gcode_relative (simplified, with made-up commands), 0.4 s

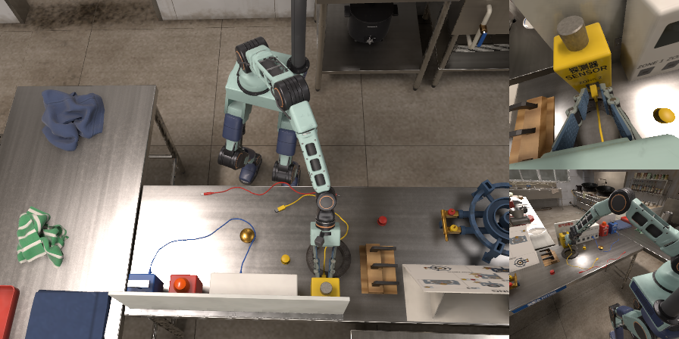R 656 450 69, 66 20 -73, 28 -96 -1, 28. Base. Camera 1092 478 1758, -39 -20 -90, -32 94 -7

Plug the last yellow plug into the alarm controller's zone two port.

G91 G1 X-35.1 Y-14.6 Z34.7 A-0.1 B0.1 C-6.1 S29.9
